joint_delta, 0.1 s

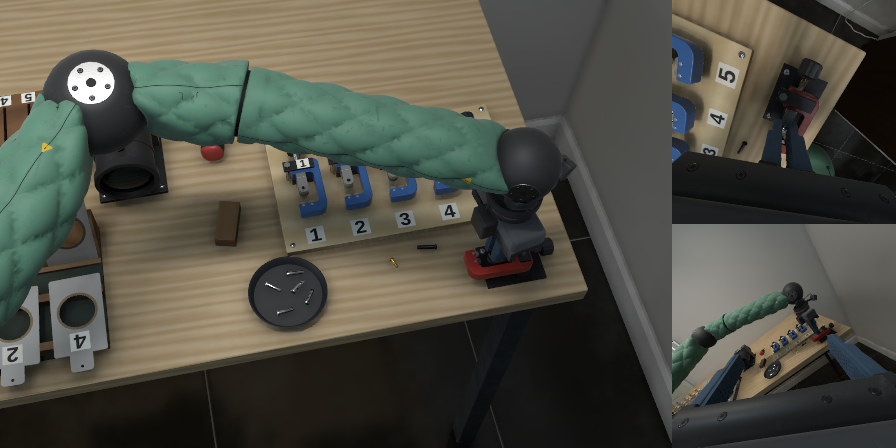R joints 26 74 -15 143 64 -25 -133, 599 -225 261, 67 74 -7, 67 -64 -37, 110. L joints 101 22 -106 77 -78 81 29, 912 31 49, 0 0 -100, -41 -91 0, 7. Torso joints 498. Camera 307 -236 1182, 36 34 -87, 70 -71 1

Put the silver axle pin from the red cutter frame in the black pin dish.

L501500501500501502500493
